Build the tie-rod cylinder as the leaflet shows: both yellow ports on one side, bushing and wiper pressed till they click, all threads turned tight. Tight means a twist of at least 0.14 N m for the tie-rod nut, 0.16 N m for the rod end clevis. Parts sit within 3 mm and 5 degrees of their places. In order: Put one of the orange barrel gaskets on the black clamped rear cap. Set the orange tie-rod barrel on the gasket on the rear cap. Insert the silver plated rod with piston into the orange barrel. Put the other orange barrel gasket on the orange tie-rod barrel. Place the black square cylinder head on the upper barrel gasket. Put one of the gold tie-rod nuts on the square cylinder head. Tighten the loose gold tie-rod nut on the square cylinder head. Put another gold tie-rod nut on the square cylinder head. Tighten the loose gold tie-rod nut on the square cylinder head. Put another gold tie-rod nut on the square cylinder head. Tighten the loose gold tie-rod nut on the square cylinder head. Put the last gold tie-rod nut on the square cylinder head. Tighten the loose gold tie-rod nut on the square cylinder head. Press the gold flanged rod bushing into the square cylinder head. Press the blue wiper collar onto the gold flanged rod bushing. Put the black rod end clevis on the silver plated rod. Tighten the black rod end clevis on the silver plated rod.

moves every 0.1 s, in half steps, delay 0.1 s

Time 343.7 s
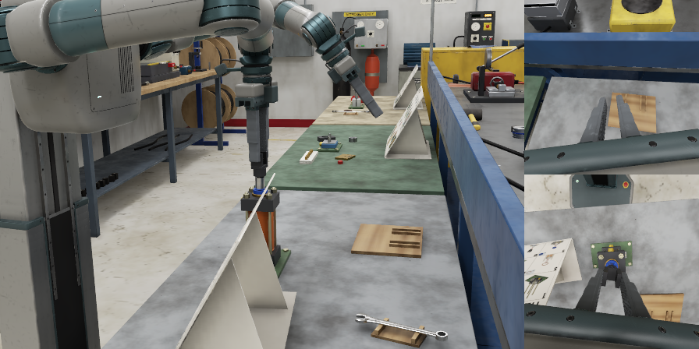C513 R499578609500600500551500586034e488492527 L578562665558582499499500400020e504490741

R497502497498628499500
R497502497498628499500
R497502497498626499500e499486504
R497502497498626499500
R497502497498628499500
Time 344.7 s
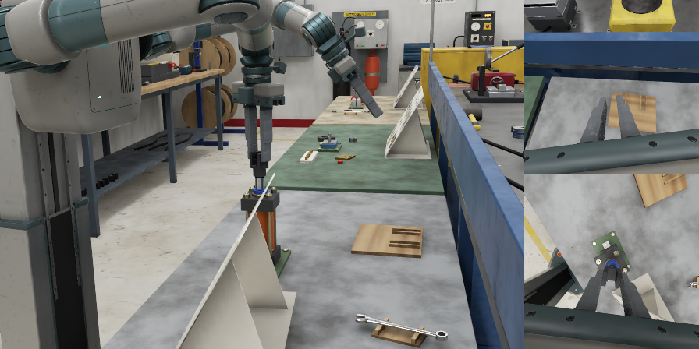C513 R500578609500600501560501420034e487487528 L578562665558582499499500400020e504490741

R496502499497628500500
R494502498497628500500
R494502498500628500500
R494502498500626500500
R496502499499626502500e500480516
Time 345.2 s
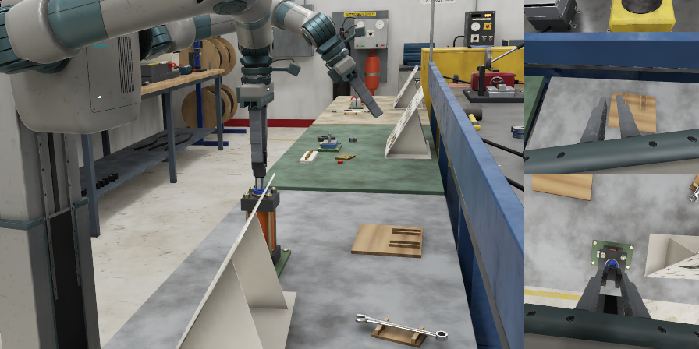C513 R500578609500600501466501406034e487483529 L578562665558582499499500400020e504490741

R496502499499626502500
R496502499499628502500
R496502499500604500500
R496502499499562502500
hold
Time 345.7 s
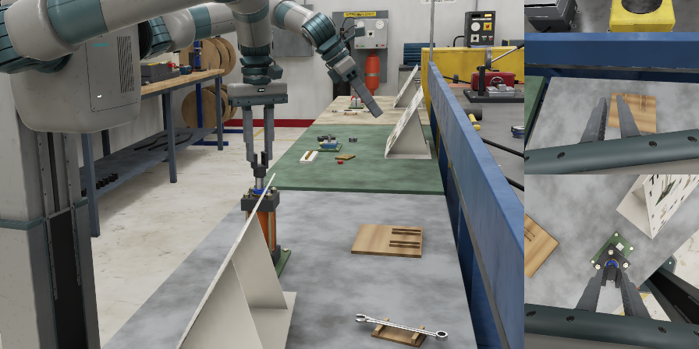C513 R500578609500600500404500472034e486477531 L578562665558582499499500400020e504490741

hold
hold
hold
R494502500500500500518
hold
hold
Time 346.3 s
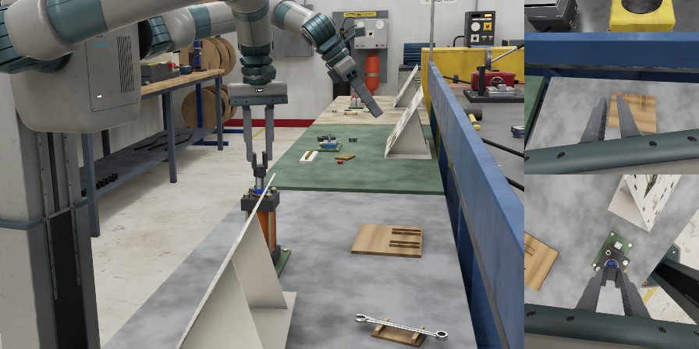C513 R500578609500600500401500483034e486477532 L578562665558582499499500400020e504490741

R496502499499500502500
hold
hold
R497498500500476500500
R497498500500434500500
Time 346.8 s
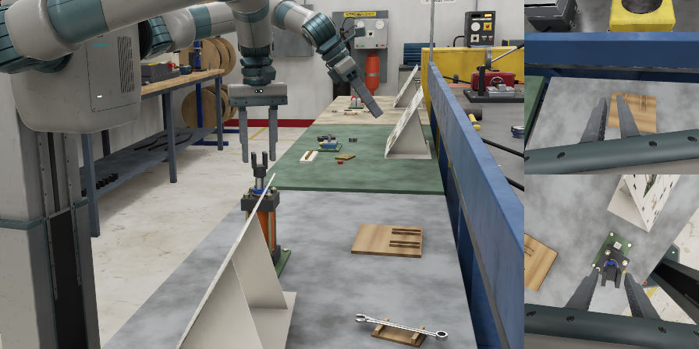C513 R499579609500600500401500483052e486477532 L578562665558582499499500400020e504490741

R497498497500398500500
R497498497500380500500
R497498497500376500500
R497498500500374500500
R497498500500374500500e502518494
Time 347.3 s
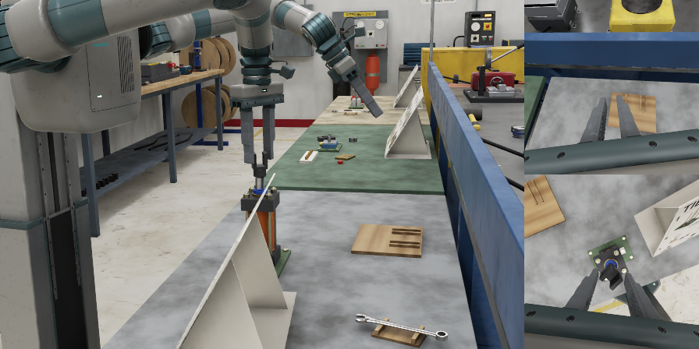C513 R499579609500600500437500423052e487481530 L578562665558582499499500400020e504490741

R497498497500374500500
R497496497500374500500
R496498499502374501500
R497498500500374500500
R497498500500374500500
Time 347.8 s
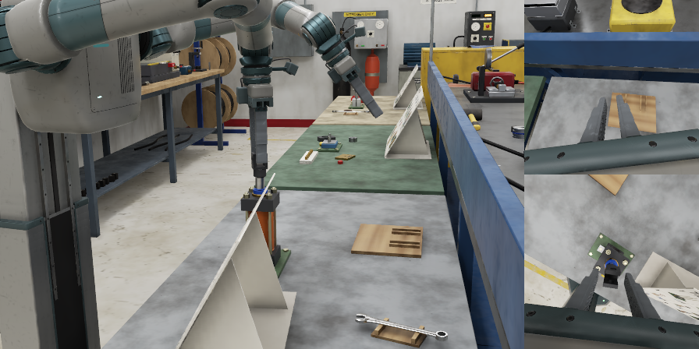C513 R499578609500600500529500404052e487485528 L578562665558582499499500400020e504490741

R497498500500374500500e503514500
R496498499499374502500
R497498497499374502500
R497498497500374500500
R498498499500398500500
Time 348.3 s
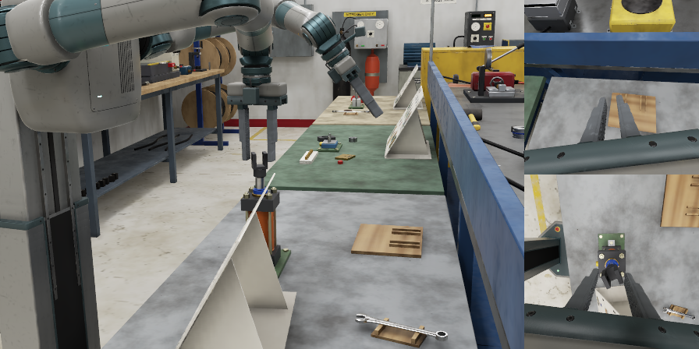C513 R499578609500600500596500471052e488488528 L578562665558582499499500400020e504490741

R498498499500438500500
R497498500
hold
R496498499500500500460
R497498497500502500460
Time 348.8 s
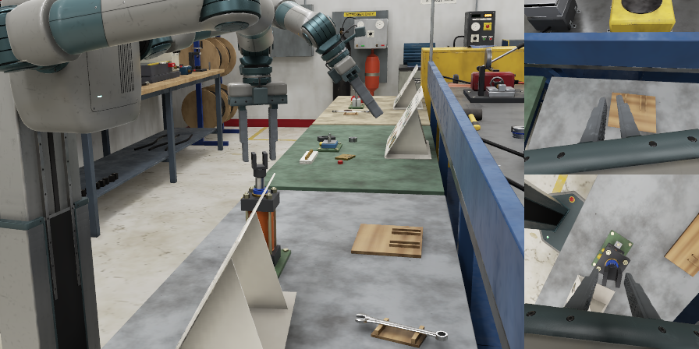C513 R499578609500600500598500518052e488490527 L578562665558582499499500400020e504490741

R497498497500500500460
R497498497500500500490
R496500499500508500490
R496502499500524500490
R496502499500536500500
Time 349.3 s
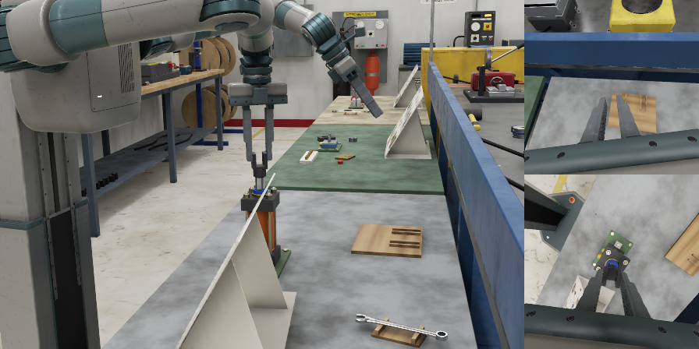C513 R499578609500600500599500516034e488490527 L578562665558582499499500400020e504490741

R497504497500542500500
R497506497500544500500e500498503
R497508497500546500500
R496508499500546500500
R496510499501544498500
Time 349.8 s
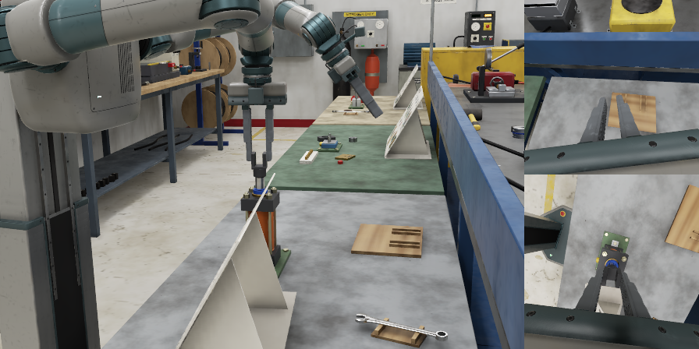C513 R499578609500600500599500486034e488489528 L578562665558582499499500400020e504490741

R497512497501544498500
R497514497501544498500
R497514497500546500500
R496516499500546500500
R496518499500560497500
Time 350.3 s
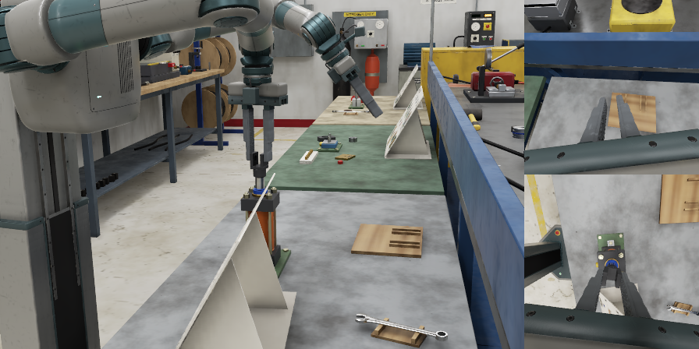C513 R499578609499600500588500453034e488489528 L578562665558582499499500400020e504490741

R494518498500584497500e502502507
R497518497500606497500e500494506
R497518497500618500500
R497518497498622499500
R494516498498624499500
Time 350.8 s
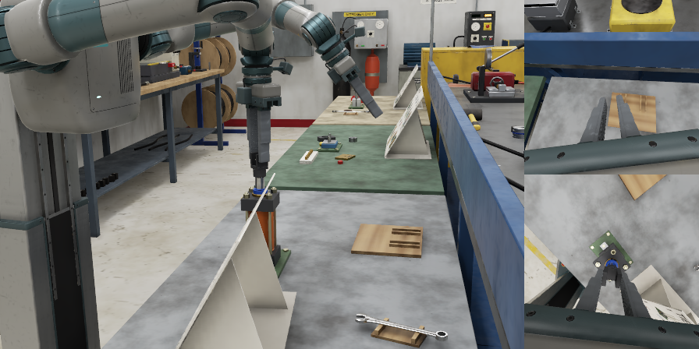C513 R500578609499600500542500409034e487486528 L578562665558582499499500400020e504491741

R494516498498602499500
R494516498498562499500
hold
hold
hold
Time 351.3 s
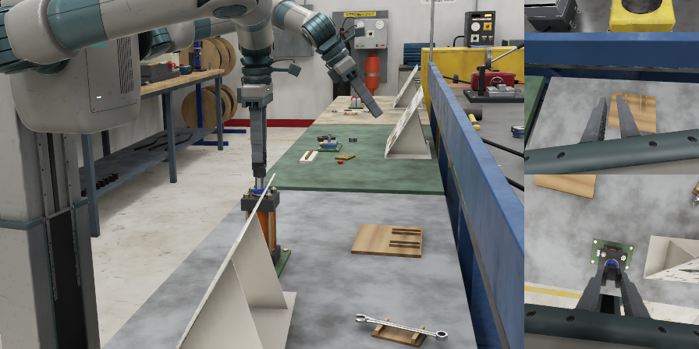C513 R500578609500600500480500402034e487485529 L578562665558582499499500400020e504491741

hold
R496508499
R496502499
R496500499
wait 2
R494500498498502499518
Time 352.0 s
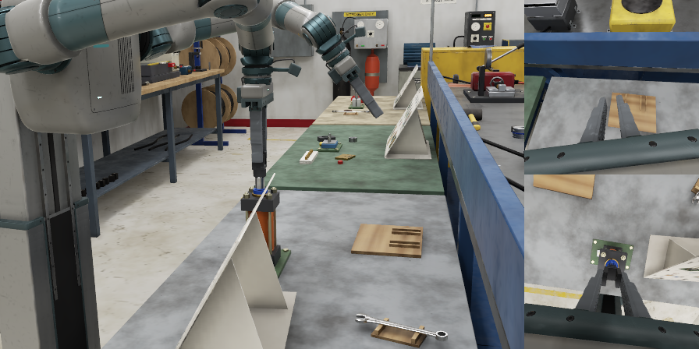C513 R500578609500600500479500402034e487484529 L578562665558582499499500400020e504491741

hold
hold
R498498499500500500500
hold
hold
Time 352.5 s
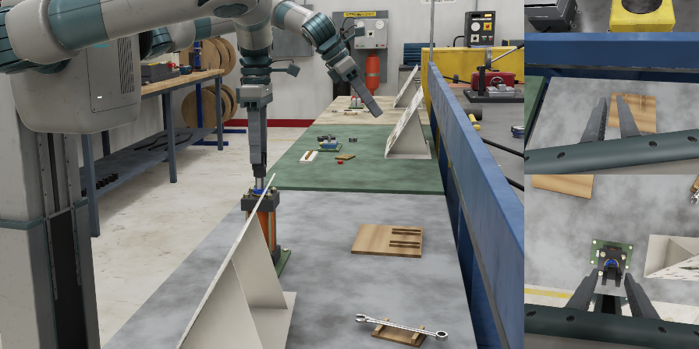C513 R499579609500600500478500402052e487484529 L578562665558582499499500400020e504490741

hold
R496476499
R497454497
R500440487500500497500
R505442473
